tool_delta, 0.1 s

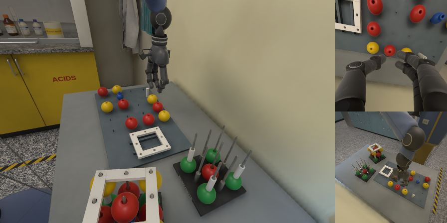R -19 322 633, 0 100 -1, -53 1 85, 25, tips 0 -25 177, 15 23 178, -15 22 178. Base. Camera 471, 5 59 81, 100 -9 0

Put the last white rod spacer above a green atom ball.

R490564518499500512500t500500500i500500500m500500500 B500500500
